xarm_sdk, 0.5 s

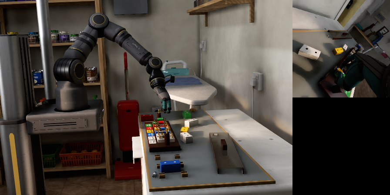R 450 -50 70, 4 1 -100, 15 -99 -1, 0, tips 14 29 89, 17 47 91, 6 37 53. Base. Camera 304 -1425 399, 5 98 -18, 100 -6 -4
arm.set_servo_cartesian([449.7, -50.1, 69.8, -179.6, -2.5, 8.5])
arm.set_gripper_position(0)
arm.move_thumb(14.4, 29.3, 89.5)
arm.move_index(16.8, 46.8, 91.4)
arm.move_middle(5.7, 37.0, 53.1)
base.move(0.0, 0.0, 0.0)

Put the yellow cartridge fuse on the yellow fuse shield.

arm.set_servo_cartesian([416.8, -159.0, 60.1, -179.9, -3.0, -0.8])
arm.move_thumb(15.8, 38.8, 85.1)
arm.move_index(17.1, 37.9, 86.3)
arm.move_middle(5.6, 37.1, 53.0)
